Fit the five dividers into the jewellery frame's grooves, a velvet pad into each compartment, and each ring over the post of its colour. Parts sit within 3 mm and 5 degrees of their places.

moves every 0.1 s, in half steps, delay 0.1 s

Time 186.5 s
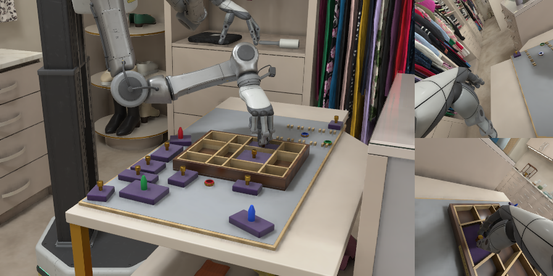C520 R542626585501600500529500404012t517540636i527565635m506570635r489543571e448595601 L530580706500600500400500499103t509510633i525388635m506387635r489387631e484567784

Ri500501500m500502500
Rt500499500i500501500
Rt499496500i500504500m500504500
Rt499491499i500508500m500506500
Rt499491499i499507501m500504500
Rt499494499i499504501m500501500
Ri499500501
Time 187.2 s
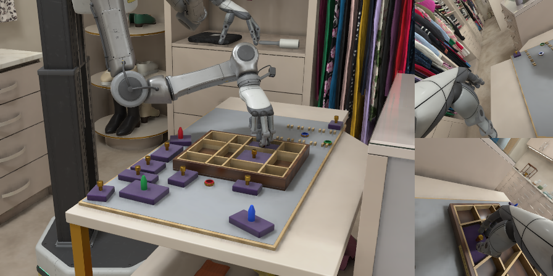C520 R542626585501600500529500404026t516532635i527572635m507576635r489543571e448595601 L530580706500600500400500499103t509510633i525388635m506387635r489387631e484567784

Ri500498500m500498500
Ri500497500m500497500
Rm500497500
Rm500497500
R499498498m500497500
R499492498t500501500
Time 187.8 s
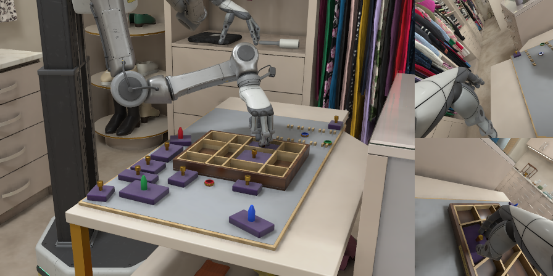C520 R542626585501600500529500404025t515530634i526571636m506572635r489543571e448595601 L530580706500600500400500499103t509510633i525388635m506387635r489387631e484567784

R499476496
R495460486500496500500
R488456462500486500500
R481462432500474500500
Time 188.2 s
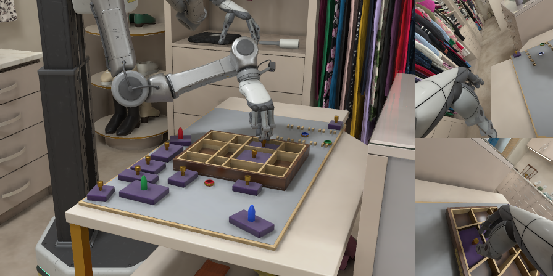C520 R541621583501600500531500405023t515531634i526570636m506570635r489543571e449594600 L530580706500600500400500499103t509510633i525388635m506387635r489387631e484567784

R475474403500458500500e445478402
R471482383500444500500e425464377
R468490376500436500500e413448370
R465496375500432500500e410434373
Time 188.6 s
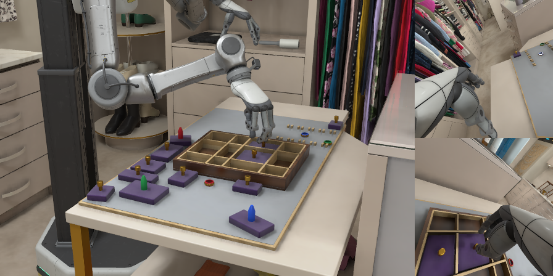C520 R537616562500600500560500420023t515531634i526570636m506570635r489543571e438590581 L530580706500600500400500499103t509510633i525388635m506387635r489387631e484567784

R466498377500432500500e416420378
R469500380499438498500e428412389
R472504392500450497500
R476510414500464497500
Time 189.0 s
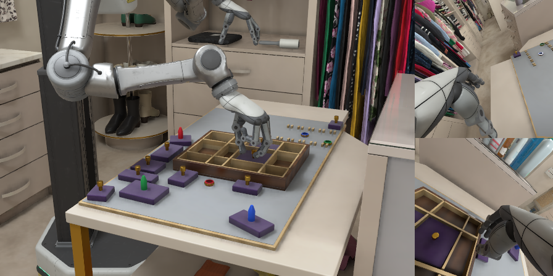C520 R530617537499600499589500455023t515531634i526570636m506570635r489543571e421574556 L530580706500600500400500499103t509510633i525388635m506387635r489387631e484567784

R483514446500480497500
R490516473500492500500
R495512489500498500500
R498506497
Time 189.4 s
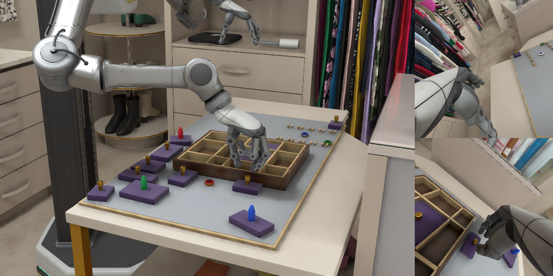C520 R528620527500600500595500468023t515531634i526570636m506570635r489543571e417565547 L530580706500600500400500499103t509510633i525388635m506387635r489387631e484567784

hold
hold
hold
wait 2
R498512501i500499500
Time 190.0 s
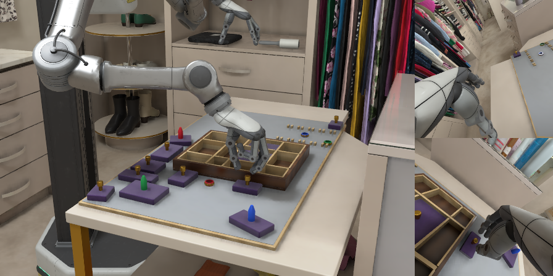C520 R528621526500600500595500468023t515531634i526570636m506570635r489543571e416565547 L530580706500600500400500499103t509510633i525388635m506387635r489387631e484567784

R498528501500498500500
R498532501
R497526502
R497514502
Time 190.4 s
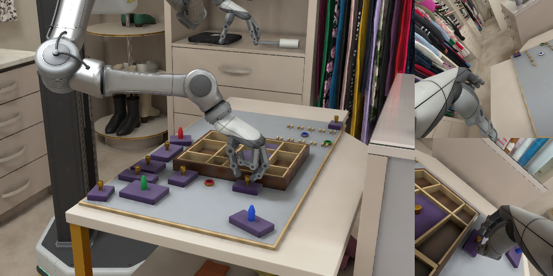C520 R528626526500600500595500468023t515531634i526570636m506570635r489543571e417567549 L530580706500600500400500499103t509510633i525388635m506387635r489387631e484567784

hold
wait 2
Rt501506501i500494499
Ri499492498
Rt501507500i499492498
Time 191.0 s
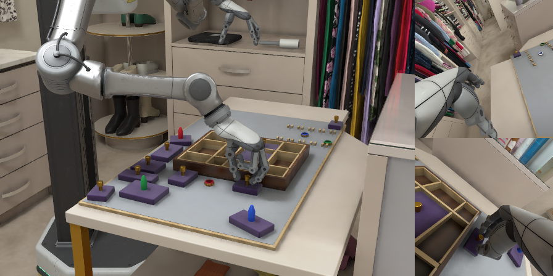C520 R528628526500600500595500468021t515532635i526568636m506570635r489543571e417568550 L530580706500600500400500499103t509510633i525388635m506387635r489387631e484567784

R498498501t501508499i499492497
Rt501508499i499492497
Rt502512497
Rt503515496
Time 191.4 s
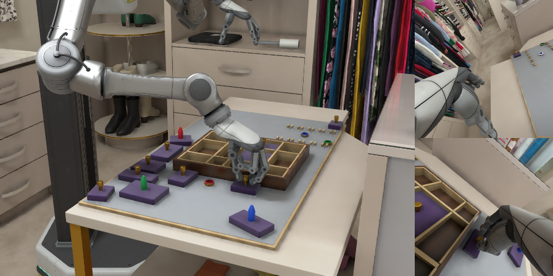C520 R528628526500600500595500468012t516538635i526562634m506570635r489543571e417568550 L530580706500600500400500499103t509510633i525388635m506387635r489387631e484567784

Rt503515496
Rt503515496i498492497
Rt503515496
Rt503513496
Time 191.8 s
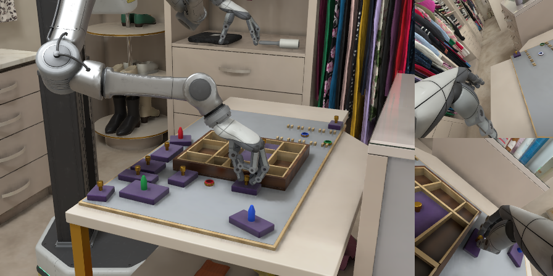C520 R528628526500600500595500468010t517541635i526563634m506570635r489543571e417568550 L530580706500600500400500499103t509510633i525388635m506387635r489387631e484567784

hold
R498494501
R498472501
R500446503
R499424506
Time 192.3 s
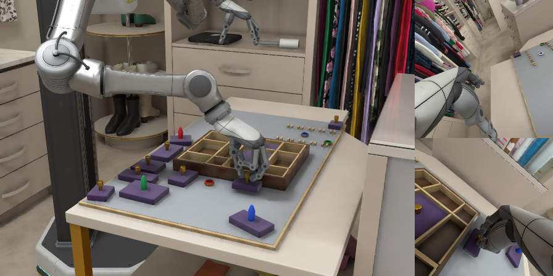C520 R528624526500600500595500468010t517541635i526564634m506570635r489543571e417567549 L530580706500600500400500499103t509510633i525388635m506387635r489387631e484567784

R498418514500496500500
R498436536500482503500
R500464562501466504500
R500486586501448504500
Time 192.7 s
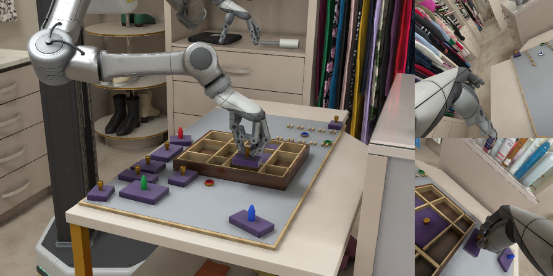C520 R528610531499600499597501476010t517541635i526564634m506570635r489543571e415560544 L530580706500600500400500499103t509510633i525388635m506387635r489387631e484567784

R502496599502436506500
R501498602501428509500
R501498598504426509500
R501498595506424508500
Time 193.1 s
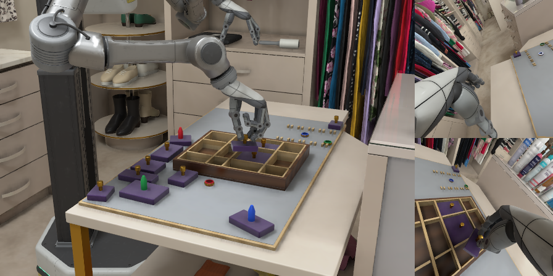C520 R528610551494600498597506522010t517541635i526564634m506570635r489543571e419551537 L530580706500600500400500499103t509510633i525388635m506387635r489387631e484567784

R500498593506424508500e568462479
R501496595506426508500e576480490
R501498598509428509500e583494500
R502498599510430510500e586508510
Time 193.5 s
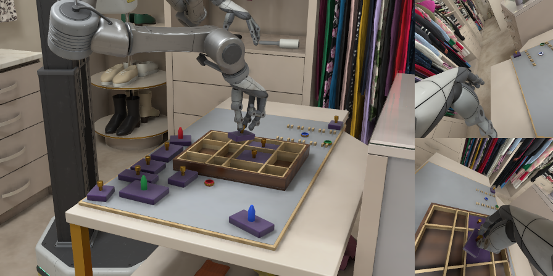C520 R528610570490599496572510569010t517541635i526564634m506570635r489543571e431542532 L530580706500600500400500499103t509510633i525388635m506387635r489387631e484567784

R502500599509438509500
R502508582507454507500
R500516559505470504500
R499526530504484502500
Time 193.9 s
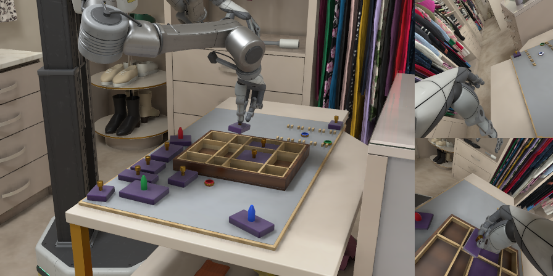C520 R528611588485599496539509591010t517541635i526564634m506570635r489543571e447545535 L530580706500600500400500499103t509510633i525388635m506387635r489387631e484567784

R498530511
R500522503500500500500
R500510503
R500502503
